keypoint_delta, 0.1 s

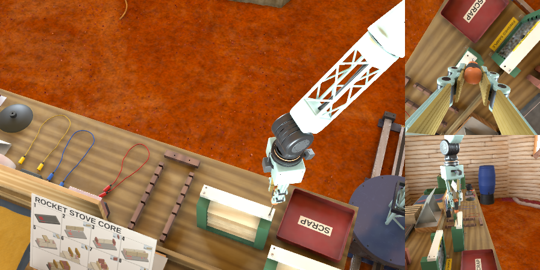R 232 1433 724, 0 100 0, 14 0 -99, 29. Base. Camera 1822, 0 84 55, 100 0 0

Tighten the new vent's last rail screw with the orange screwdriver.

R500506499504501494495501505 B500500500
